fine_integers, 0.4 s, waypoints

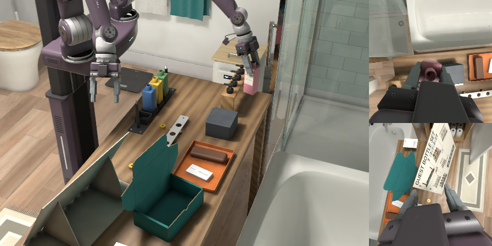R 312 -398 1191, 17 -52 -84, -95 -30 0, 69. L 681 175 1079, 37 -10 -92, -27 -96 0, 48. Base. Camera 1095 -1588 2145, -30 74 -60, 93 38 0
31214,-39817,119124,21962,-16125,6595,6900,68065,17543,107941,30056,-4137,6001,4777,0,0,0

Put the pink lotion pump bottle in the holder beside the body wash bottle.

31156,-39831,119143,21992,-16104,6606,6900,61358,14235,113837,28892,-7939,5688,3480,2,3,0
